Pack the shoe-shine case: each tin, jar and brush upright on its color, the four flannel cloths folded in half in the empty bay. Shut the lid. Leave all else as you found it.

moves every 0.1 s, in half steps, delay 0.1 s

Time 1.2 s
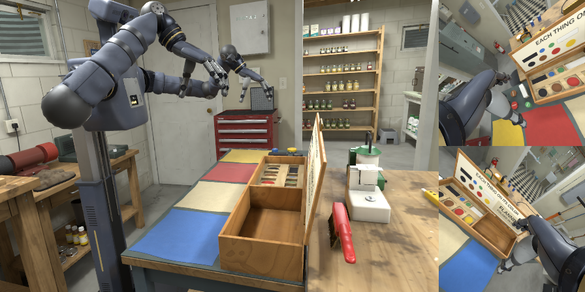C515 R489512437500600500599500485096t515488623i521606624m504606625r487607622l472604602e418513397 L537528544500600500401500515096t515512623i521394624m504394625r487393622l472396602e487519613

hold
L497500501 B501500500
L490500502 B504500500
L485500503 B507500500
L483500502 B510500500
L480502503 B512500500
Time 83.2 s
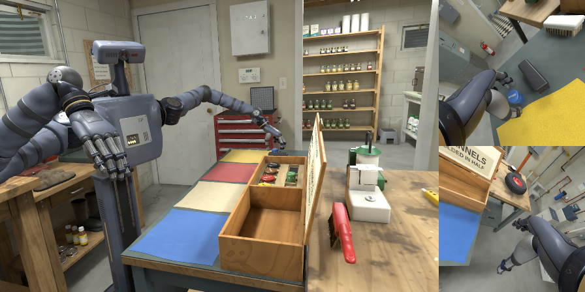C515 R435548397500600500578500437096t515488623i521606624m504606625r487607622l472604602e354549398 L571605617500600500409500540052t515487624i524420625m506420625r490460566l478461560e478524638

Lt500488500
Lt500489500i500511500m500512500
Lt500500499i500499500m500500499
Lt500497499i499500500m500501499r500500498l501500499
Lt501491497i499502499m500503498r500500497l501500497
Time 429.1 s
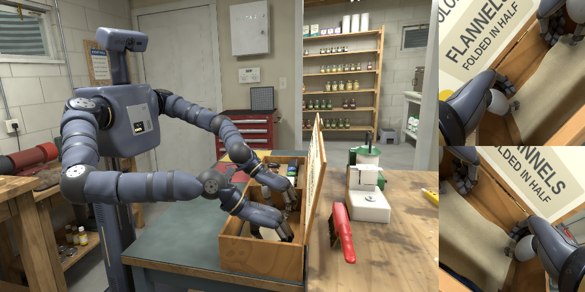C515 R527605398520598493597479488022t515528624i521565625m504565625r487566622l472568609e414559403 L541605440520598494420520557022t515471624i521434625m504434625r487434621l473432609e500553538

R503484499 L503484499
R503478499 L503478499
R505476498 L505476498e505482503
R505474498 L505474498499500502500
R504474500 L504474500
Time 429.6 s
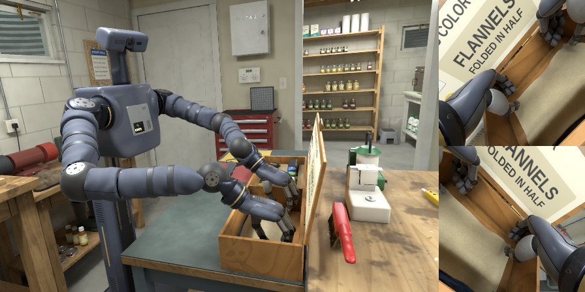C515 R528600397520598493597479488022t515528624i521565625m504565625r487566622l472568609e415557403 L542600440520598494420520557022t515471624i521434625m504434625r487434621l473432609e501551537

R503476499502502501500 L503474499
R503476499 L503474499
R503474499 L503474499
R503474499 L504474500
R503474499 L504474500
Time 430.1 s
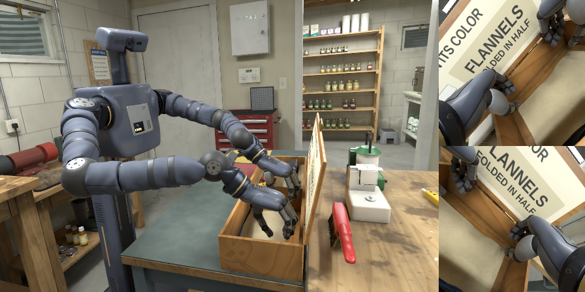C515 R529593397520598494597480487022t515528624i521565625m504565625r487566622l472568609e416554402 L543593440519598493420520557022t515471624i521434625m504434625r487434621l473432609e502547537

R503474499499500502500 L503474499501500503500
R503474499 L503476499
R503476499 L503476499
R503478499 L503478499
R502482501 L503480499
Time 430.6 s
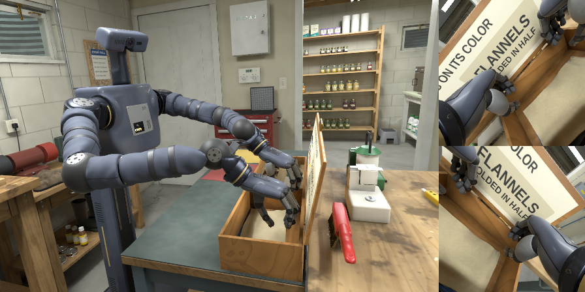C515 R530586397519598493597480488022t515528624i521565625m504565625r487566622l472568609e418551402 L544586440518598494420518557022t515471624i521434625m504434625r487434621l473432609e503543537

R502486501 L500486500
R503490499502500501500 L500492500
L502496501
R500498500
hold
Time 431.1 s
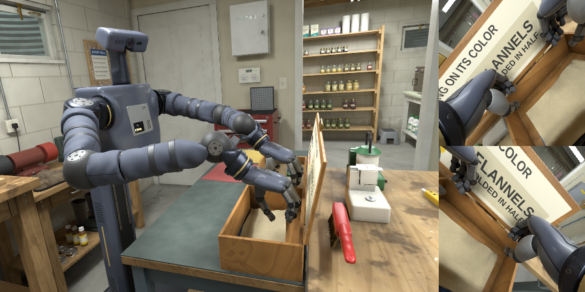C515 R530583397518598494597481487022t515528624i521565625m504565625r487566622l472568609e419550402 L545583439518598494420518557022t515471624i521434625m504434625r487434621l473432609e503542537

hold
R492496502t500495500i500505500m500505500r500505500l500505500 L492496502t500505500i500496500m500496500r500495500l500495500
R483492507t500486500i500513500m500514500r500514500l501512500 L483492507t500514500i500487500m500487500r500489500l500488500e507492508
R470486509t500479500i500521500m500521500r500521500l499521500 L472486510t500521500i500479500m500481500r500482501l499479500
R461480513499498502500t500481500i500518500r500517500l501515500 L463480514501500503500t500519500i500481500m500483500r501485501l500482500
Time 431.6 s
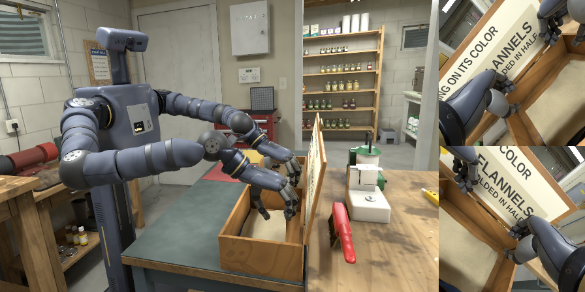C515 R528582398518598494597481487039t515520624i521574625m504574625r487575622l472576609e417550401 L542582440518598494420518557038t515480624i521426626m504426625r487427621l472424609e503542538

R453478520i500511500m500511500r500511499l501508500 L455478521m500488500r500487500l500489499
R451478528501500503500 L453476529
R455482542r500502500l500501500 L461482543502502501500i500499500
R463488553501502503500l500503499 L472488556503504504500
R472494560503506504500 L482496563503508506500e523494562
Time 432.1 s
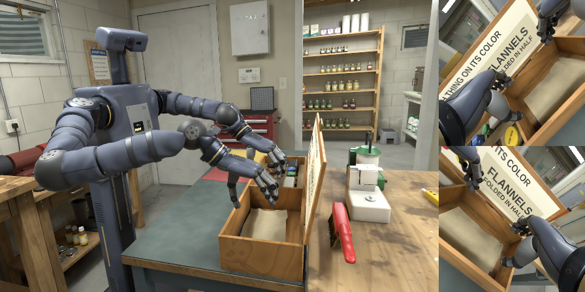C515 R515577407517598494598483487069t515505624i521588625m504589625r487590622l473589609e405548396 L530576450517598494420517558069t515495624i521411626m504411625r487411622l472409609e508541549

R481498565503510504500 L493500564503512506500e521494566
R487502566502510505500 L498502563503512504500
R489504567502510505500 L501504562503510504500
R487504566503508504500 L502504560503508504500
R487504566501508503500 L501504557503508504500
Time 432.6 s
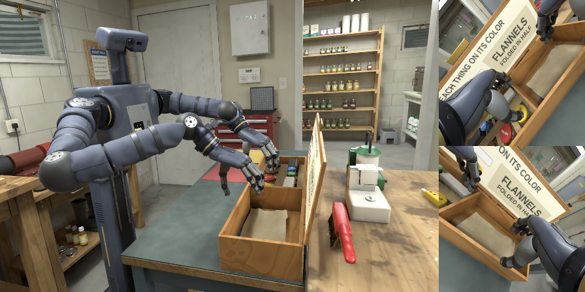C515 R510577425513599495597486478069t515505624i521588625m504589625r487590622l473591608e409550398 L529577468513599495426513566069t515495624i521411626m504411625r487411622l472409609e513542567

R488504564501508503500 L499504556503508504500
R489502567503508504500 L501502557503508504500
R489502567503508504500 L503502558501508503500
R489504567501506503500 L501504557501508503500
R489504567501506503500 L501504557503508504500e496494559
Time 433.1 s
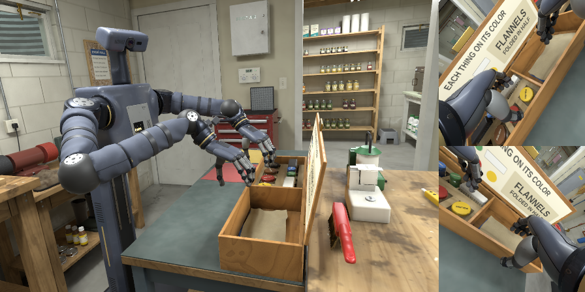C515 R507578443510599495595489471069t515505624i521588625m504589625r487590622l473591608e418552402 L529578483510599495431510572069t515495624i521411626m504411625r487411622l472409609e513543584

R487504566501508503500 L501504557503508504500e494488558
R488502564503508504500 L501502557501506503500
R488502564503508504500 L501502557501506503500
R489504567501508503500 L501504557503508504500
R488504569501508503500e550488529 L499504556503508504500
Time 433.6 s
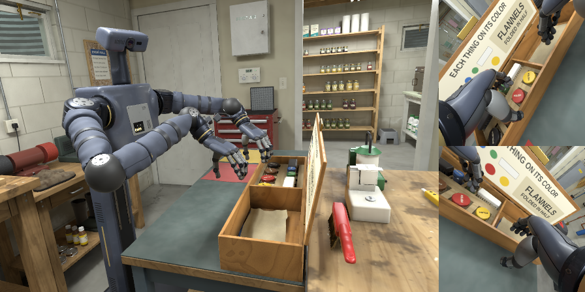C515 R504579462508600496593491463069t515505624i521588625m504589625r487590622l473591608e430555410 L529579499507600496436507577069t515495624i521411626m504411625r487411622l472409609e510541601

R487504566501508503500e552466526 L501502557501508503500
R488502564501508503500e553460528 L501502557501508503500
R489502567503508504500e555456534 L501504557503508504500
R487504566503506504500e553454537 L501504557503508504500
R487504566503506504500e551456541 L501502557501508503500
